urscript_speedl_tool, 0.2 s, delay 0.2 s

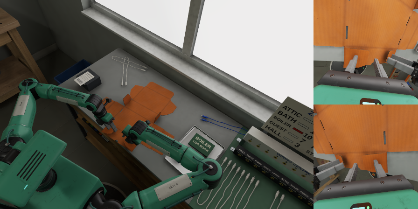R -126 1052 527, -35 91 22, 76 41 -50, 50. L -227 1050 591, 35 91 -22, 76 -42 -49, 50. Base. Camera 1888, 3 80 59, 100 -4 0

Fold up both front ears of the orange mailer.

speedl(in_tool([-0.006, -0.020, -0.095, -0.12, 0.30, -0.14]), a=5) # right
rq_move(140) # right
speedl(in_tool([-0.008, 0.027, -0.092, 0.12, 0.31, 0.15]), a=5) # left
rq_move(139) # left
set_base([0.000, 0.000, 0.00])
